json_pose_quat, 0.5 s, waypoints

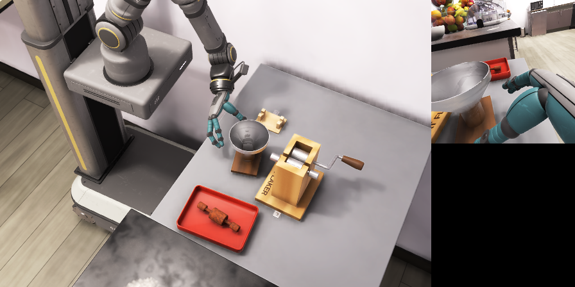R 444 -92 840, 76 -32 -56, -38 -92 0, 81, tips 13 -11 103, 18 87 105, 3 89 105. Camera 756 -797 1852, -27 52 -81, 90 44 -1
{"arm": {"position": [0.444, -0.092, 0.840], "rotation": [0.091, 0.867, -0.174, 0.459], "gripper": 0.081, "thumb": [0.013, -0.011, 0.103], "index": [0.018, 0.087, 0.105], "middle": [0.003, 0.089, 0.105]}}

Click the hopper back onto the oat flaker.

{"arm": {"position": [0.458, -0.098, 0.832], "rotation": [0.096, 0.857, -0.171, 0.477], "gripper": 0.069, "thumb": [0.013, 0.001, 0.104], "index": [0.017, 0.083, 0.105], "middle": [0.003, 0.082, 0.105]}}
